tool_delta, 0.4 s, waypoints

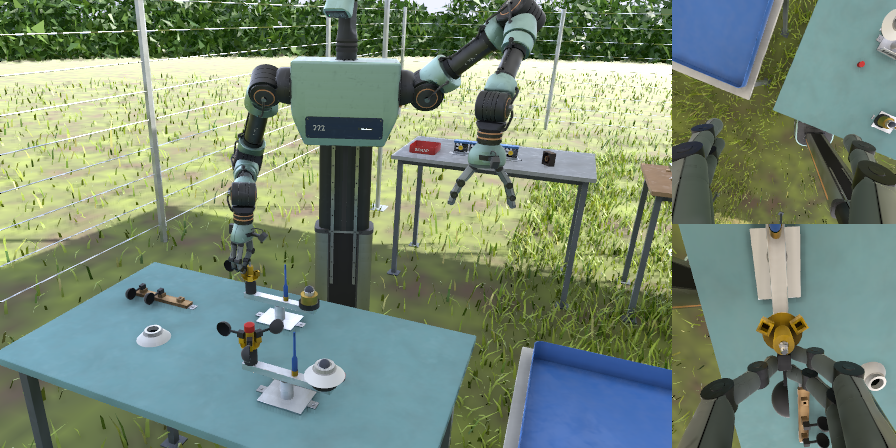R -274 730 1501, -6 100 -2, -40 -4 -92, 6, tips 0 -13 145, 12 13 146, -12 8 146. L 375 433 1295, 0 100 0, -100 0 6, 126, tips 0 75 145, 12 -74 147, -12 -74 147. Base. Camera 885, 1 36 93, 100 -2 0

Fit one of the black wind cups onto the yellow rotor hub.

R501500500500500500502t500498500i500502500m500502500 L500500500 B500500500
